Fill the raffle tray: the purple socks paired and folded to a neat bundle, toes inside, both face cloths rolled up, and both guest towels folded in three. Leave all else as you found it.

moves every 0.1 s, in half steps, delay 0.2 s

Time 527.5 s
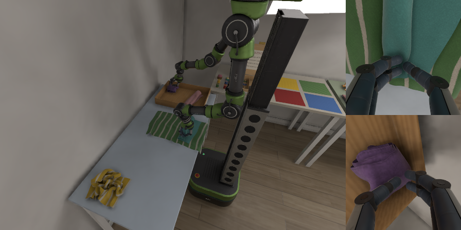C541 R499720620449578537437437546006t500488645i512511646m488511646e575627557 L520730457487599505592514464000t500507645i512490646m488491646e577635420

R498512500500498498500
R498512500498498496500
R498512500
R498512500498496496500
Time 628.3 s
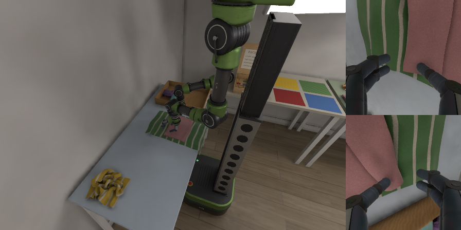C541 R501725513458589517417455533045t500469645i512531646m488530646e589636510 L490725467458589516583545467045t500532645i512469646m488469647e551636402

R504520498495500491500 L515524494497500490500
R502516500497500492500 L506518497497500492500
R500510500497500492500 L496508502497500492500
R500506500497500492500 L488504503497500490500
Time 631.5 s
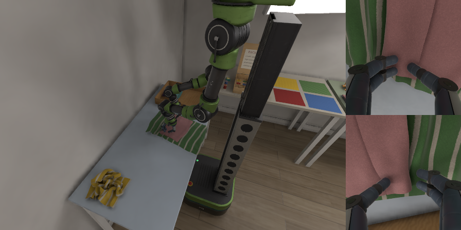C541 R500732513487599505408486537045t500468645i512531646m488530646e568635511 L488731468476597509590526464016t500516643i512482645m488483644e541636413

L517500492
Rt500500501 L510498497
hold
Lt500501500
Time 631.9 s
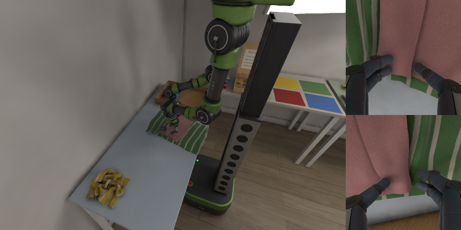C541 R500731513487599505408486537045t500468645i512531646m488530646e568635511 L491731467474596510589528464037t500528645i512473646m488473646e544636410

Rt500502500i500499500m500499500
R506498497503500508500t500506500i500490500m500495500 L500502500
R510496497508500517500 L498506500500500498500
R515496494511500527500t500506500i500495500m500495500
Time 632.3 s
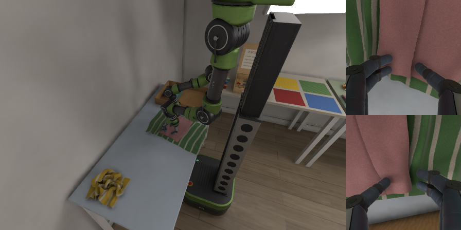C541 R500731513486599505408485537041t500471646i512529646m488529646e569635511 L491731467474596510589528464038t500528645i512473646m488473646e544636410

R515494494514500531500t500505500i500497500m500495500 L500504502
R515494494512500531500t500501499i500500501m500499500 L504502500
R513496494511500527500t500505498i500495499m500497499 L510500497
R511498495506500519500t500501500i500499500m500501500 L513500494
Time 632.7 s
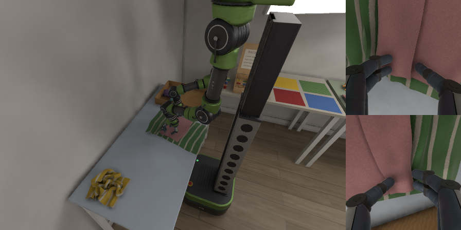C541 R502731512470595512412468535029t500477646i512522647m488523646e581636510 L491732467475596510589527464038t500528645i512473646m488473646e543636411

R508500497503500512500t500505499i500496499m500497499 L515500494
Rt500509498i500494498m500493499 L515500494
Rt500499501i500501501m500498501 L517500492
Ri500503501 L517500492t500501501
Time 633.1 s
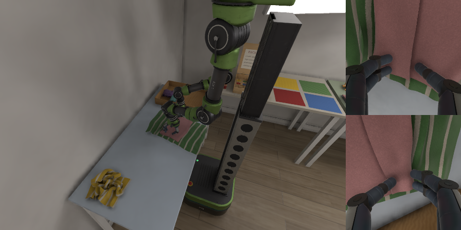C541 R503731512462591515415460534020t500482644i512518646m488520646e588636510 L493732466475596510589527464038t500528645i512473646m488473646e544636410

L517500492
Rm500501500 L517498494
Rt500498500 L517498494
R500500500497500492500 L517500494
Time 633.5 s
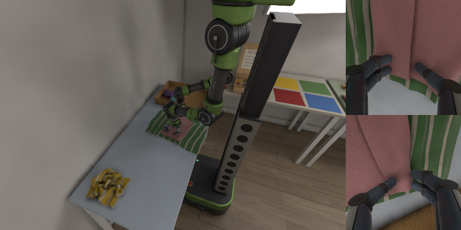C541 R503731512462591515415459534024t500479646i512521647m488520647e588636510 L495732465475596510589527464038t500528646i512473646m488473646e546636408

R498502500494500481500 L517500494
R494502501489500471500 L511500495498500496500
R494504501486500465500 L504500498495500489500
R494504503486500463500 L498502500492500479500
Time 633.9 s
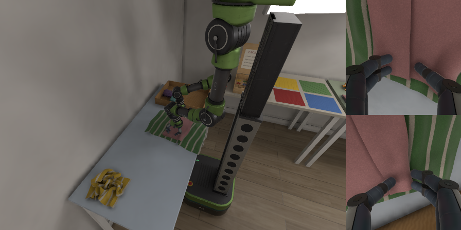C541 R503731512470595512412468535026t500478645i512521647m488521647e582636510 L498732464475596510589527464038t500528646i512473646m488473646e547636406

R494506503486500465500 L494504503489500473500
R496504502489500473500 L496502502491500477500
R500500500t500499500
Lt500501499
